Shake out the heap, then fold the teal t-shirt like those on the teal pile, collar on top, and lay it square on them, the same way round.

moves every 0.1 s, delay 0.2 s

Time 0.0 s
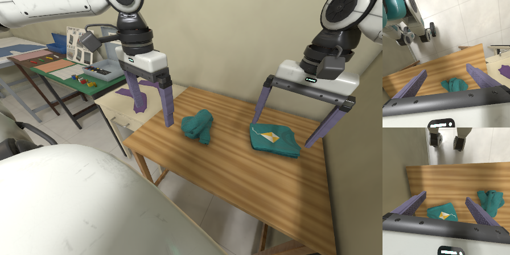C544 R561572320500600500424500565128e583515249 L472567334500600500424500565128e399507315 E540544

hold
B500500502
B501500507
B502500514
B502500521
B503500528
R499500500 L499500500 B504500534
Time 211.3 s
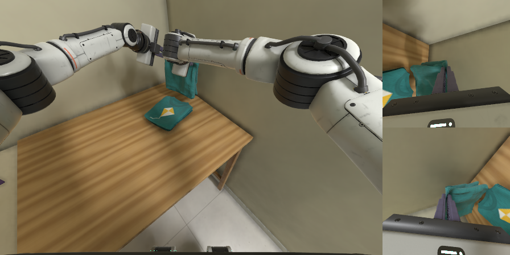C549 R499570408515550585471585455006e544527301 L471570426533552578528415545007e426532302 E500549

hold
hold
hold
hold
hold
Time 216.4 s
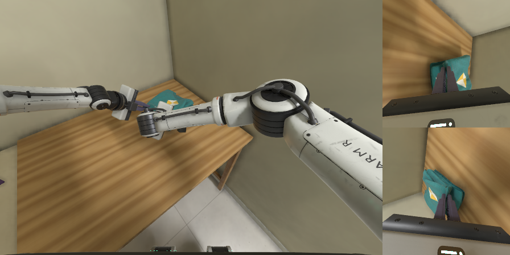C549 R474617366503566575462570440006e539544299 L445617384528571565538430560006e390533285 E500549

hold
hold
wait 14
R499502499 L499502498
R499503498499499501500 L498503497
R498504498 L497504496499499500500
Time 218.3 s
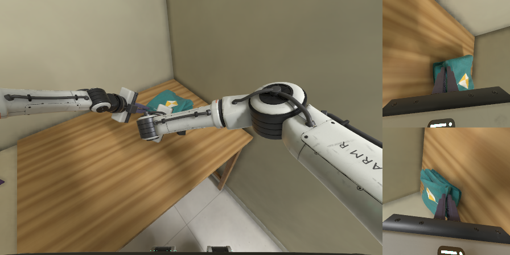C549 R473619365503567575462570439006e538545299 L444619383528571564538430561006e390534285 E500549

R498504498499499501500 L497504496
R497505496499498500500 L496505496499498500500
R497505496 L496505495499498501500
R497505497 L497504496
R497504498499499501500 L497504497499499500500
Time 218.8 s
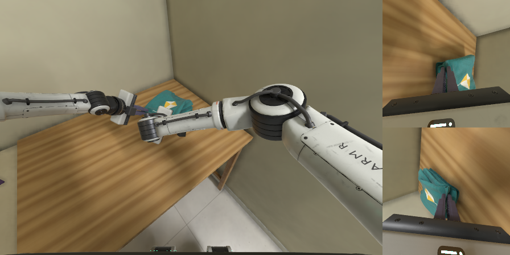C549 R472621364501567574463569438006e539546299 L443621381526572564537431562007e388535284 E500549

L497504498499499500500
R498503498
L499502499
hold
hold
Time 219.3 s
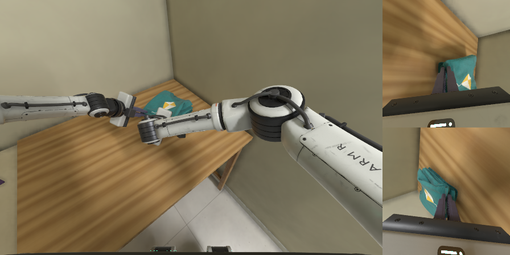C549 R471621364500567574463569438006e539546299 L442622380525572564537431563007e388536283 E500549

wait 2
R499501499499499501510 L500500501499500500509
R499499500499499501518 L501499501499500500517
R500498501 L501498502
R500498501 L501497501500500501500
R500499499 L499495499
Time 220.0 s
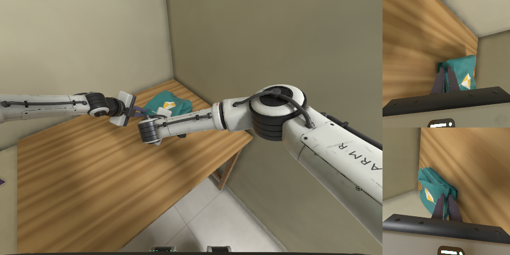C549 R471620364499567574463569437024e540546300 L442621381525573564537432563024e388535284 E500549

R498497496 L497495495
R495495493 L495495493
R494495492 L496496492
R495496492 L495496492
R495495492500500500506 L495495492499500500507
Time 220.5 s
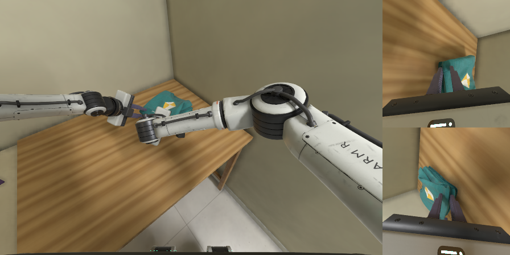C549 R470619361499568574463568437024e539545299 L440619378525573564537432563024e385534281 E500549

R493490489498501501500 L493490490498500501500
R491484487495501502514e498487501 L492485487496500502515e491489490
R491479486493501503500 L491480486494500504500e493487491
R492476488492501503519 L493476487492500504533e496484493
R496473492492501503500 L496473492492501504500
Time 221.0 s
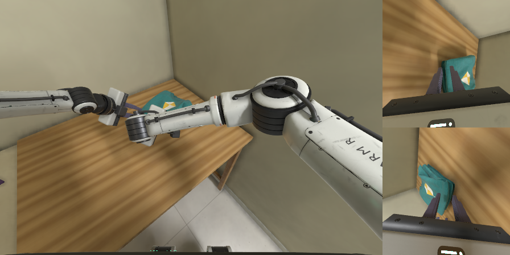C549 R466612355498572569460563433038e538540300 L437612372522577560539437567039e381529276 E500549

R498471496493501503520 L498471496493501504520
R500468499493501503500 L499468499493501503500
R500468499493502503520 L500467500493502503520
R500467500493502503500 L500467500493502503500
R500467501494501503517e503482500 L501467501493502503517e512482507
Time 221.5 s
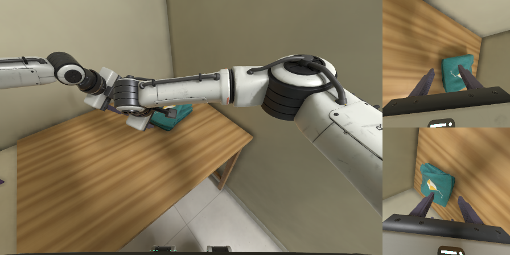C549 R464594352495582558455549426097e542532301 L435594369518586547545450574098e382520276 E500549

R501468502494501503500 L502467502493501503500
R501469502494502503513 L502469504494501503513
R501472502495502502500 L502473505495501502500
R500477502496501502500 L502477504496501502500
R500486501 L501486502
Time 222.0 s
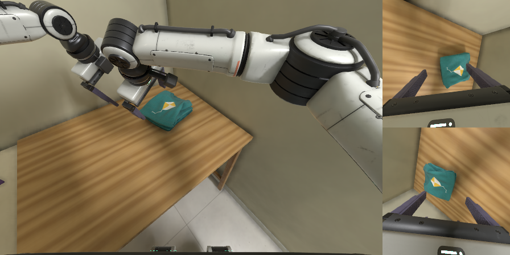C549 R465578353492587549451539422128e543524300 L436578371515592537549460578128e389513280 E500549

hold
hold
hold
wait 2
R507505512499498502487
R513511523499497505471
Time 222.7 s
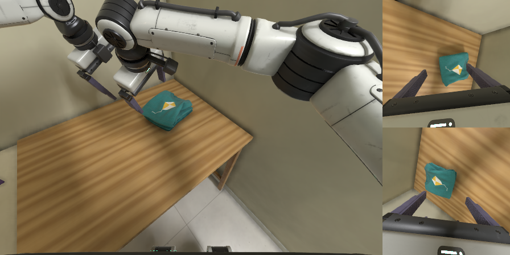C549 R465575353491587548450538422128e543523300 L436575371514592536550462578128e391511281 E500549

R518515529499496506500
R517517529499495507461
R517519530499495508500e524516504
R517522529499495508481
R516525528499495508500
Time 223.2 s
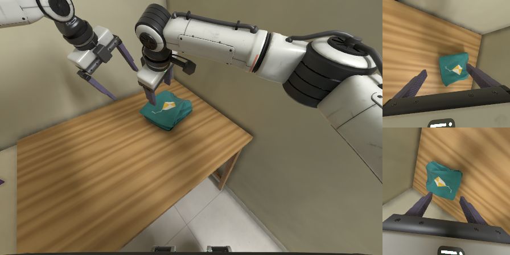C549 R472582366479587545453531418081e555531302 L436575371514592536550462578128e391511281 E500549

R515527527500495508483
R513527525500495508500
R512527524499495508491
R511528521499496507500
R510529518499498505495
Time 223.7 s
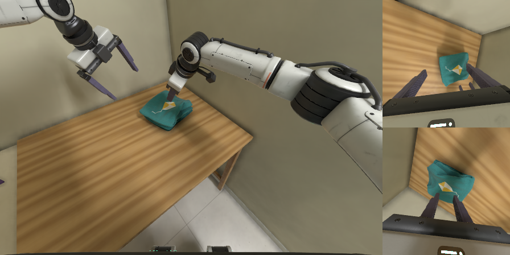C549 R480596380462583540457523413036e561543302 L436575371514592536550462578128e391511281 E500549

R508529515499499504500
R506527512500499503500
R505522507
R504515502
R504512500 L500500500
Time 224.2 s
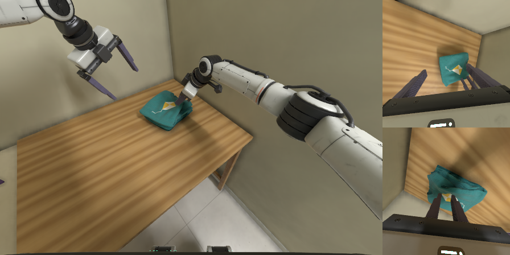C549 R485611389454581537459517411030e557552301 L436575371514592536550462578128e391511281 E500549

R504512499
R503511499
R502509499
R502507499
R501505499
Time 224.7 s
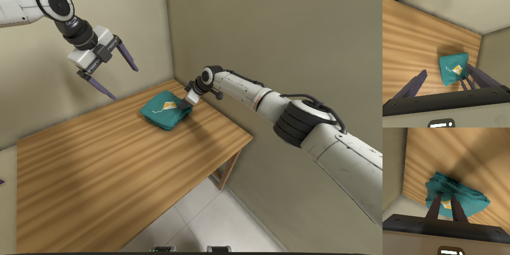C549 R487617389454581537459518411030e558555300 L436575371514592536550462578128e391511281 E500549

R501503500
hold
hold
hold
hold
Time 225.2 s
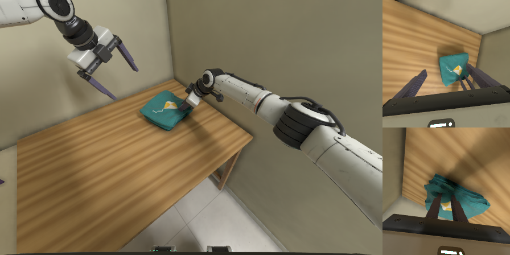C549 R487619389454580537459518411030e558556300 L436575371514592536550462578128e391511281 E500549

R500495500
R501488500
R502482500e508488503
R503479498500500500506
R503478496500501499500
R502478493500501498515
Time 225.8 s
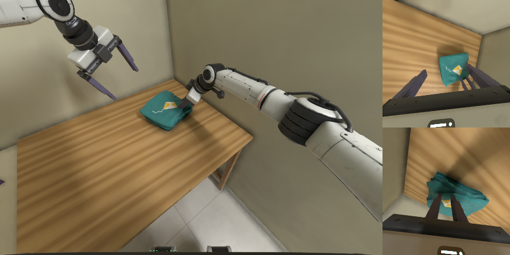C549 R488612388454581537459518411030e561552301 L436575371514592536550462578128e391511281 E500549

R501477488500501497500
R500477483500502496511
R498478478500502496500
R497478475500502496514
R498479474499503495500
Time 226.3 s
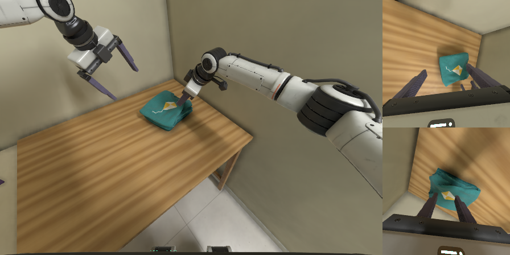C549 R488600381460583539457521412055e569545302 L436575371514592536550462578128e391511281 E500549

R498479474499503495515
R498480475499504495500e502481501
R498481475498504495514e500480501
R498482475498503495500
R498483475498503495513
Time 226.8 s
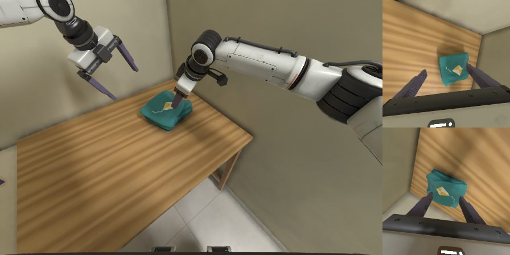C549 R487588365472587541453524415099e572536302 L436575371514592536550462578128e391511281 E500549

R499484476499503495500
R499485478499503495510
R499488480499503496500
R498490481499503497506
R498492483499502497500
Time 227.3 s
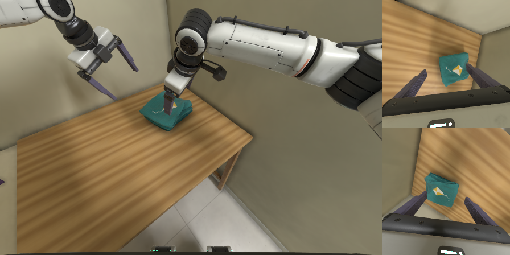C549 R487580354481589541450527418122e570529302 L436575371514592536550462578128e391511281 E500549

R499493487499502497500
R499496493
R500499498499500500500
hold
hold
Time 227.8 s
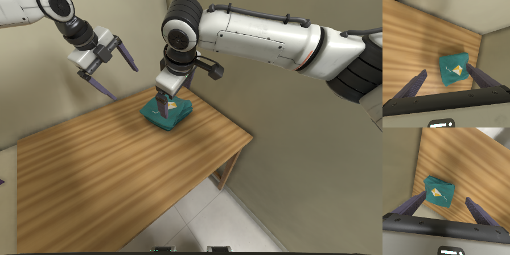C549 R486578348485590540449528419128e568526302 L436575371514592536550462578128e391511281 E500549

hold
hold
hold
hold
hold
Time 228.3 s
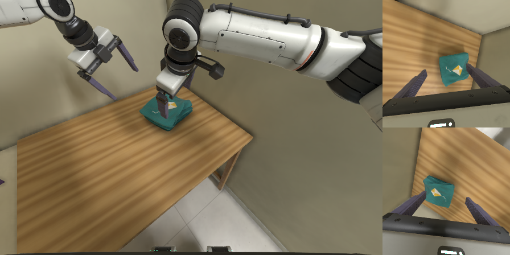C549 R486578349485590540449527419128e569526302 L436575371514592536550462578128e391511281 E500549

hold
hold
hold
hold
hold
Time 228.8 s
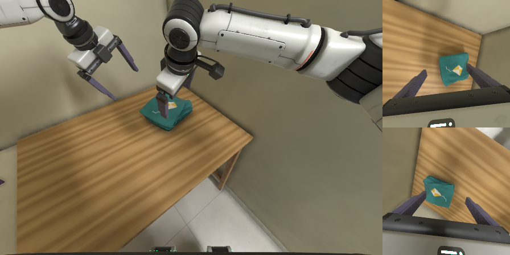C549 R486578349485590540449527419128e569526302 L436575371514592536550462578128e391511281 E500549

done
